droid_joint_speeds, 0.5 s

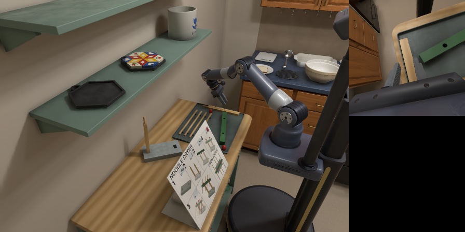R joints 27 71 44 -16 99 -25, 481 -283 938, -61 1 -79, 1 100 1, 33. Torso joints 582. Base. Camera 142 1182 1865, 37 -73 -58, -90 -44 -2

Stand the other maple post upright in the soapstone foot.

[0.01, 0.02, 0.07, 0.00, -0.09, 0.02, 0.70, 0.000, 0.000, 0.000, 0.000]
